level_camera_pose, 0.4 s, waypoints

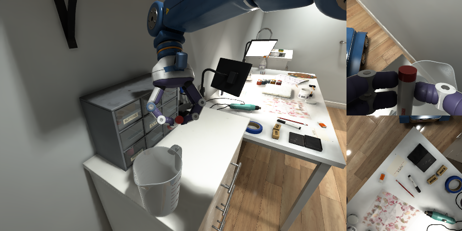R 838 37 689, 0 100 0, -98 0 -20, 126, tips 0 -75 146, 12 74 147, -12 74 147. L 9 193 293, 10 83 -55, -98 -2 -22, 13, tips 0 17 129, 12 -13 130, -12 -13 131. Camera 438, -1 50 87, 100 1 0
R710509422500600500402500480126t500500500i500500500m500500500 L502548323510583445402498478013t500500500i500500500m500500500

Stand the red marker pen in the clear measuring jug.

L488545306499562421401512511000t500497498i500503499m500502499
